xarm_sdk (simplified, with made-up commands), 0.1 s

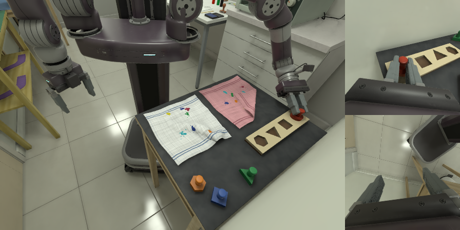R 299 -164 872, 1 0 -100, -87 50 -1, 94. L 249 647 824, 93 11 -36, 9 -99 -8, 20. Base. Camera 693 180 1256, -67 -2 -74, -6 100 2
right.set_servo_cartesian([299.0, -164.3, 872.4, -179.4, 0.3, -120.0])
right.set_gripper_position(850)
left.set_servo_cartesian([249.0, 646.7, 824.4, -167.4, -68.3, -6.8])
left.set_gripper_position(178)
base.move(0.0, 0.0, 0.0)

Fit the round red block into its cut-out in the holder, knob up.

right.set_servo_cartesian([298.9, -163.9, 872.5, -179.5, 0.3, -120.0])
left.set_servo_cartesian([249.2, 646.7, 824.3, -167.6, -67.8, -6.5])
left.set_gripper_position(495)
base.move(0.0, -0.2, 0.0)
